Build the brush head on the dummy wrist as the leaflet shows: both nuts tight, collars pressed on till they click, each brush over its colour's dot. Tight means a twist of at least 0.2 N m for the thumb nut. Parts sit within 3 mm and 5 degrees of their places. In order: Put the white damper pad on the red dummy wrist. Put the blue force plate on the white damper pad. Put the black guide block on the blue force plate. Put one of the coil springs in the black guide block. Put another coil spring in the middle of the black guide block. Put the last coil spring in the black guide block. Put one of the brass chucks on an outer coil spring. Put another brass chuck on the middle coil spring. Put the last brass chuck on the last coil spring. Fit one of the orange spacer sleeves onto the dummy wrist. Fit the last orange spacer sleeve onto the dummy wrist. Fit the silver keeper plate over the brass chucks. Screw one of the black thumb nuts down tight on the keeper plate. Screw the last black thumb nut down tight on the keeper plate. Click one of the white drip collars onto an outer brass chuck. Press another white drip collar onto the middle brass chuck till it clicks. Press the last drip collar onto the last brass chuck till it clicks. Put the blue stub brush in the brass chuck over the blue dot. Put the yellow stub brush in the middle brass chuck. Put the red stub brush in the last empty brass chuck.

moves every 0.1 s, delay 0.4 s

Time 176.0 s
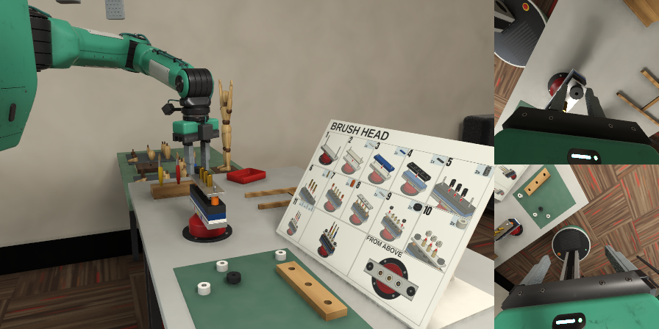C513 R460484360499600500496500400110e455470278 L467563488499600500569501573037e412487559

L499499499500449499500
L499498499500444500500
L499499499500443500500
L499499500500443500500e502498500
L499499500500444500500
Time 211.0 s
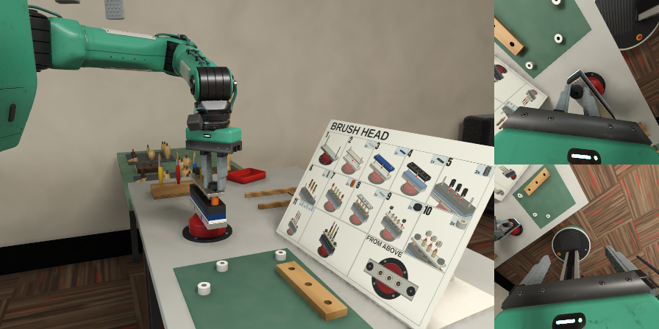C513 R460484360499600500496500400110e455470278 L481562451499600499416499555024e449489537

L499503501500556500500
L499503501500556499500
L499503501500556500500e502496498
L499503501500556500500
L499503501500552500500
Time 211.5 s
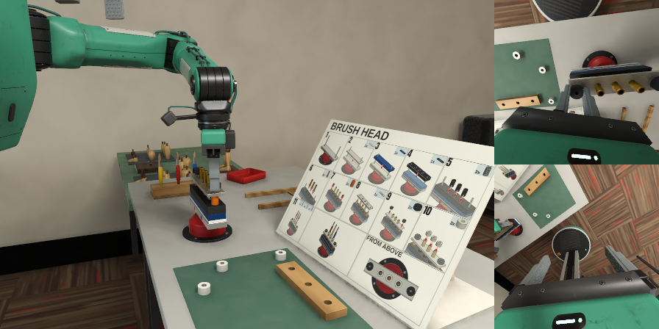C513 R459484360499600500496500400110e455470278 L481562452499600500504501600024e450487537

L499503501500534500500
hold
hold
hold
L499503501500501500515
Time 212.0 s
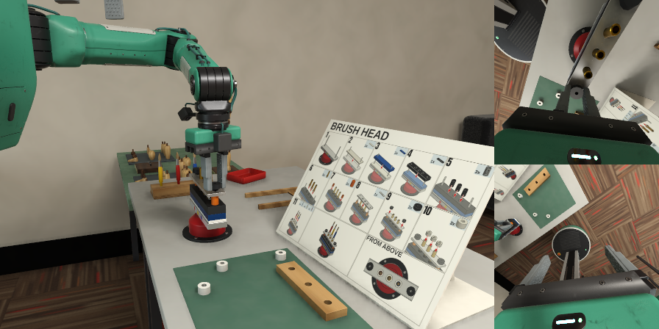C513 R459484360499600500496500400110e455470278 L481563452499600499586501552024e450485536

L499503501500501500510
L499501500500500499500
hold
L498498500500487500500
L499499500500465500500e501501499
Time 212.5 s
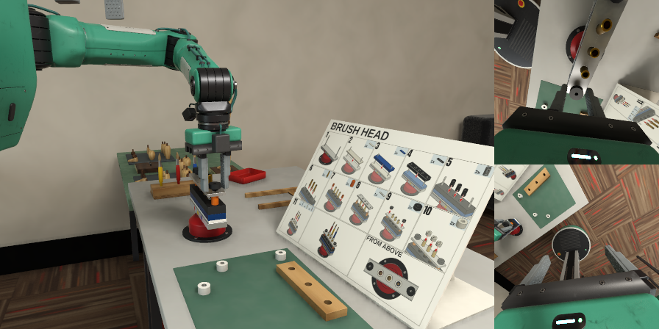C513 R460484360499600500496500400110e455470278 L481564452498600499587502550034e450486536

L499499500500450500500
L499499500500445500500
L499499500500444500500e501504498
L499500500500443500500
L499499499500443500500
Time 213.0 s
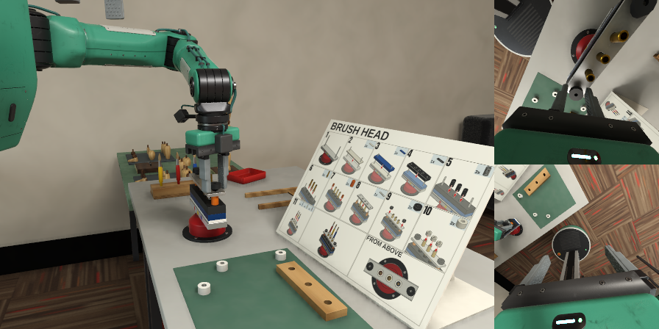C513 R459484360499600500496500400110e455470278 L480563452499600500566501575034e450486537

L499499500500444500500e501504498
L499499500500444500500
L499499500500443500500
L499499500500444500500e500503500
L499499500500443500500
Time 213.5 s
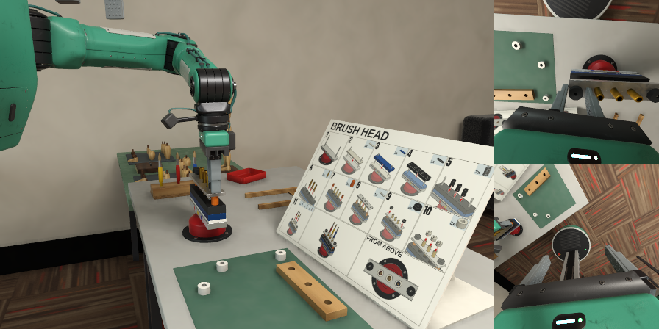C513 R460484360499600500496500400110e455470278 L480563452499600500468500595034e449488537

L499499499500444500500
L499500499500444500500e501506498
L499499500500445500500
L499499500500444500500
L499499500500443500500e501504498
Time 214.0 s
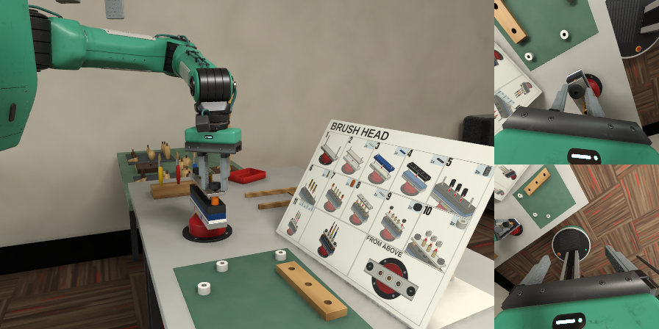C513 R460484360499600500496500400110e455470278 L480563452499600499400499509034e449491537

L499499500500444500500
L499499499500443500500
L499499499500443500500e500505500
L499499500500444500500
L499499500500444500500e500503500
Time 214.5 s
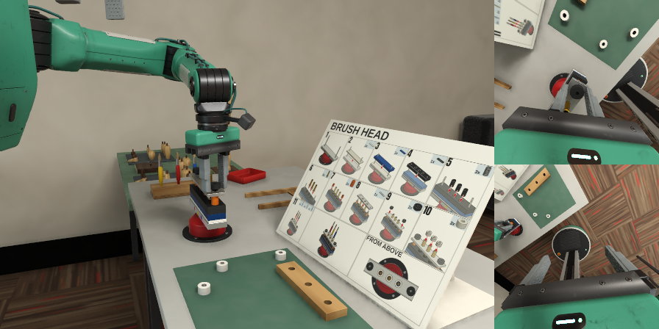C513 R460484360499600500496500400110e455470278 L481563452499600500433499426034e448493538

L499500500500444500500
L499499500500444500500
L499499500500444500500e499506500
L499499500500444499500
L499499499500444499500e500505499
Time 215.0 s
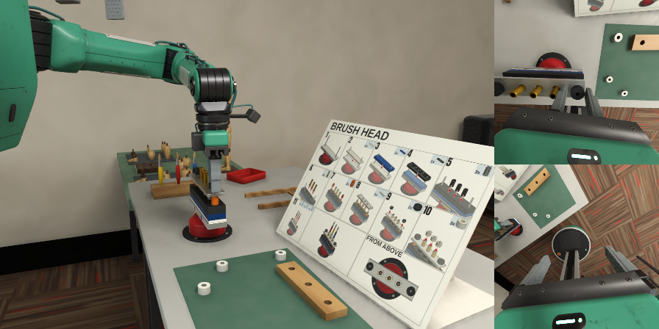C513 R460484360499600500496500400110e455470278 L481563452499600500540500409034e448495538

L498499499500444500500
L499499500500456500500
L499500500500477500500
hold
hold
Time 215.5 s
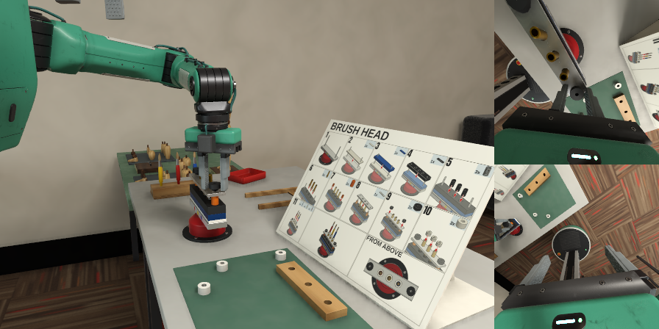C513 R460484360499600500496500400110e455470278 L481563452499600500599501488034e447499538

L499499500500501500466
hold
hold
hold
L498499500500512500500e502496499
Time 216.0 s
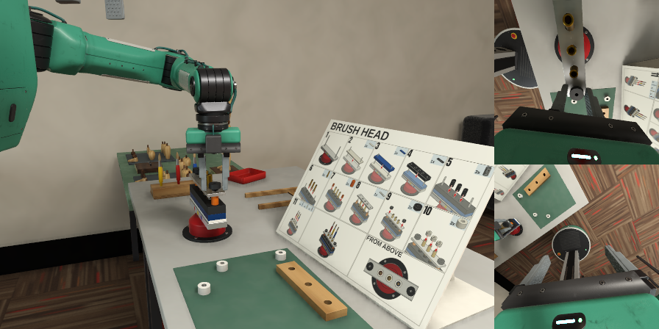C513 R460484360499600500496500400110e455470278 L481563452499600500600501508030e447500538

L498499499500535500500
L498499499500551500500
L498499499500557500500e503494498
L498499500500558500500
L497499500500557500500
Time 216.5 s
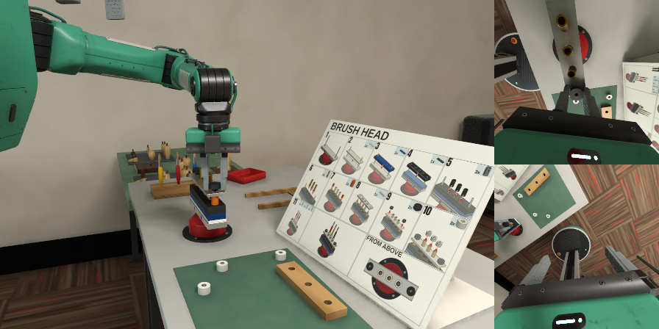C513 R460484360499600500496500400110e455470278 L481563452499600500599501486026e447498538

L497499500500556500500e501496500
L497499500500557500500
L497499500500557500500e502494499
L497499501500558500500
L497499501500558500500
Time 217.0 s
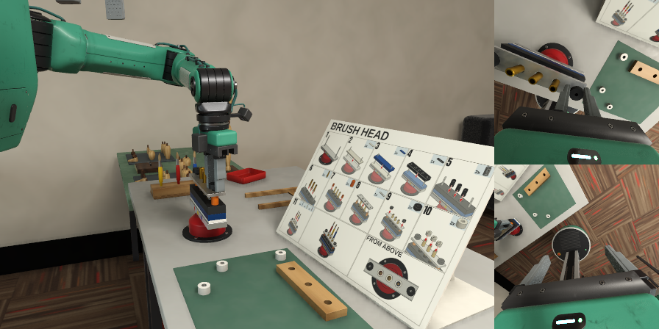C513 R460484360499600500496500400110e455470278 L481563452499600500538500407026e448496538

L497499501500557500500e502495498
L497499502500556500500
L497499502501557500500
L497499502501557500500e502494499
L498499503501556500500
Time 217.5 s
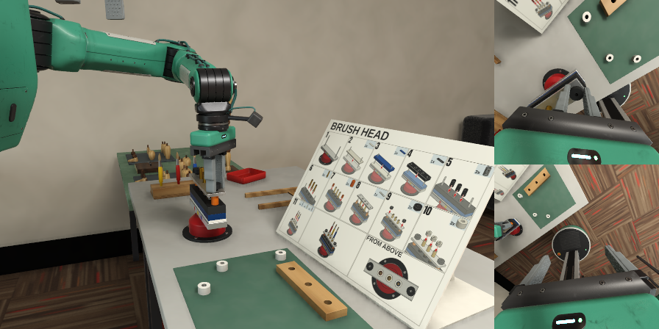C513 R460484360499600500496500400110e455470278 L481563451500600500446499416026e448494537

L498499503501557500500
L498499503501557500500
L499499503501557500500e502494499
L499499503501557499500
L499499503501556499500
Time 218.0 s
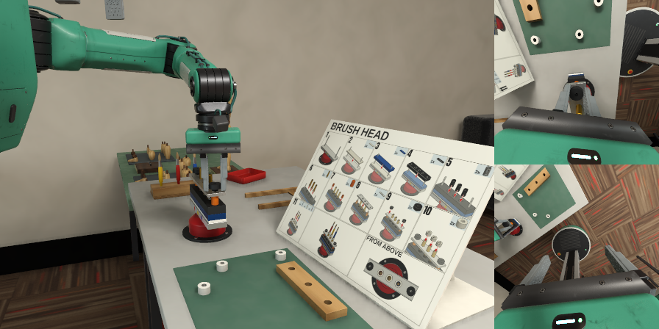C513 R460484360499600500496500400110e455470278 L481563451499600499400499504026e449491537

L500499502501557499500e502494499
L500499502501556499500
L500499502501557499500
L500499502500558499500
L500499501500557499500e502493498
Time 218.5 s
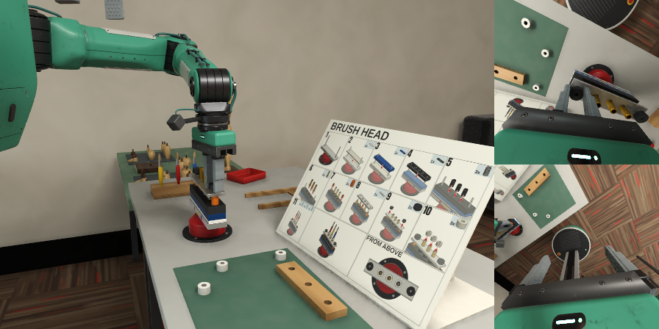C513 R460484360499600500496500400110e455470278 L480563451498600499453500588026e449489537

L500499501500558499500
L500499500500557499500
L500499500500544500500
L500499500500522500500
hold
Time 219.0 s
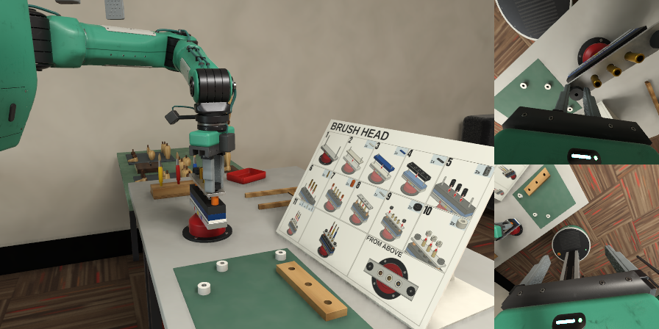C513 R460484360499600500496500400110e455470278 L480563452499600500562501578026e450485537

hold
L499499500500499500515
L499499500500499500508
hold
hold
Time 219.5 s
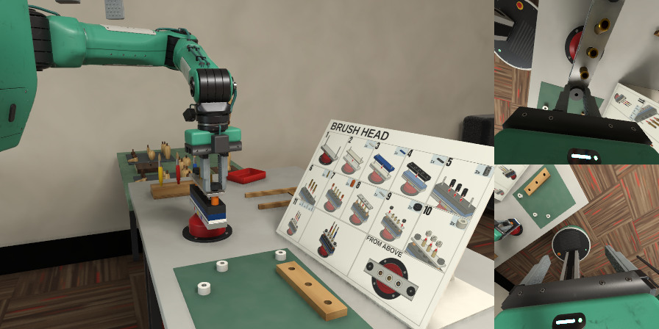C513 R460484360499600500496500400110e455470278 L480563452499600500588501547026e450485536

L499499499500497499500
L499499499500479499500
L499499500500459500500e501501499
L499499500500449500500
L499499500500447500500
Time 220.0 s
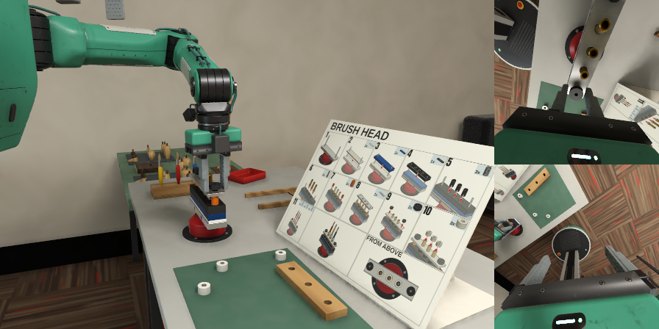C513 R460484360499600500496500400110e455470278 L481563452499600500587501550034e450485536

L498500500500447500500
L499499500500447500500e500504500
L499499500500446500500
L499499500500448500500e501501499
L499500500500448500500
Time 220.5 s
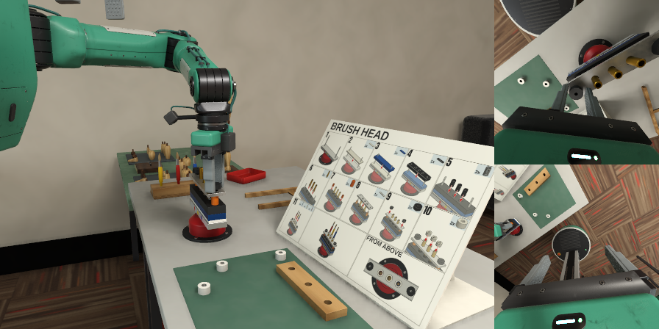C513 R460484360499600500496500400110e455470278 L480563452499600500518500598034e450487537

L499499499500448500500
L499499500500447500500
L499499500500448500500
L499499500500448500500e501502498
L499500500500447500500
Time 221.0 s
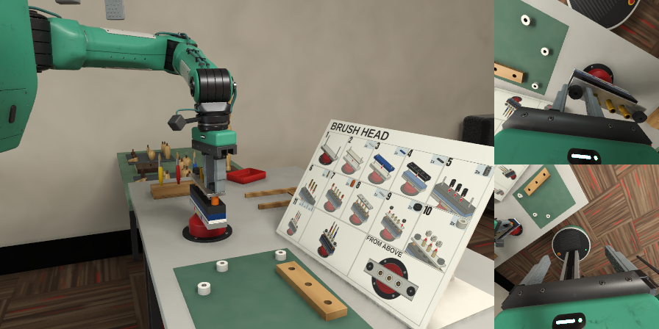C513 R460484360499600500496500400110e455470278 L480563452499600500428499569034e449489537

L499500499500447500500
L499499500500448500500
L499498500500448500500e501503498
L498499500500447500500
L499499499500447500500
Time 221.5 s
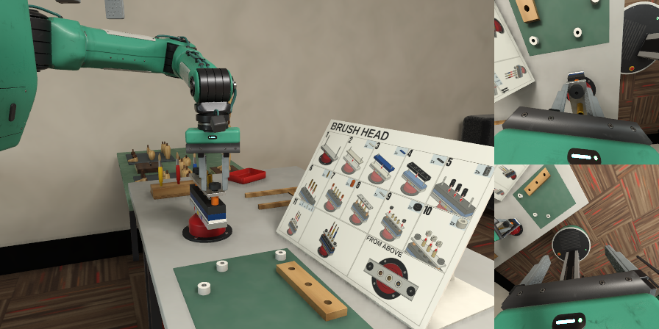C513 R460484360499600500496500400110e455470278 L480563452499600500402499479034e449491537

L499500499500448500500e501505498
L499500500500447500500
L499499500500447500500
L499499500500447500500e500503500
L499499500500447500500
